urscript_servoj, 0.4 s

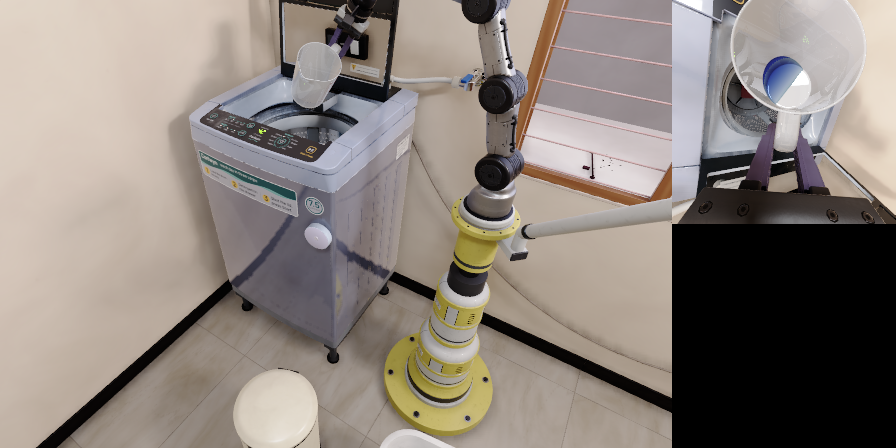R joints 55 12 5 77 8 57 68, 331 -415 1168, 38 -33 -87, 72 -49 50, 22. Camera 552 759 1574, -14 -75 -65, -98 19 -1
servoj([0.9515, 0.2172, 0.0831, 1.3468, 0.1453, 0.9881, 1.1847])
rq_move(185)

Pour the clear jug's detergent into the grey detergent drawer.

servoj([0.9437, 0.3466, 0.0621, 1.1896, 0.1534, 0.9741, 0.7445])
rq_move(255)
